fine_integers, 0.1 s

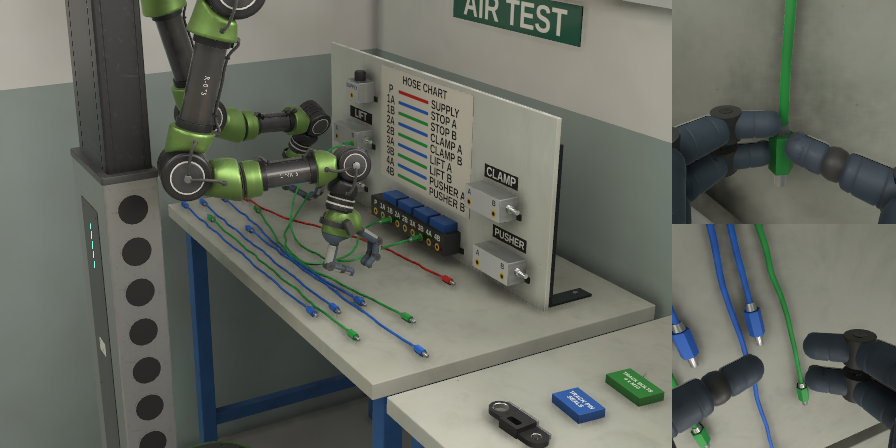R 314 -300 926, 33 -12 -94, 94 1 33, 24, tips 0 -21 129, 12 20 131, -12 20 131. L 497 315 870, 17 -12 -98, -64 74 -20, 4, tips 0 9 125, 12 -11 130, -12 -14 132. Base. Camera -659 -2025 1776, 44 83 -35, 88 -47 -1
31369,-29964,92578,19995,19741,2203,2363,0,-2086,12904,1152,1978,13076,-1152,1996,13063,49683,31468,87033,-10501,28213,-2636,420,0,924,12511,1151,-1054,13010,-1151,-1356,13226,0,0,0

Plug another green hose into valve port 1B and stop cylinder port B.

31375,-29974,92571,19995,19741,2205,2354,0,-2107,12914,1151,1988,13068,-1151,2071,13043,48801,31236,89584,-9429,28515,-3918,0,0,-422,11648,1151,315,12162,-1151,333,12189,16,2,-2
